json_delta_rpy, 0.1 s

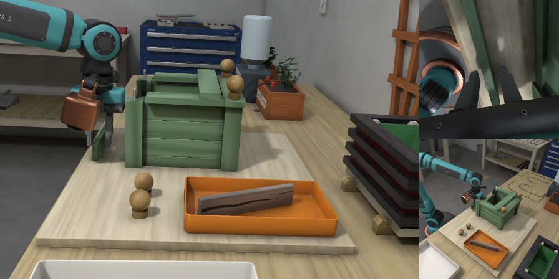R 412 176 48, 0 0 -100, 100 -6 0, 30. Camera 542 -795 396, 12 94 -33, 99 -10 6

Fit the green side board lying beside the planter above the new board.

{"arm": {"position": {"x": -0.5, "y": 0.2, "z": -0.2}, "grip": 0.00}}
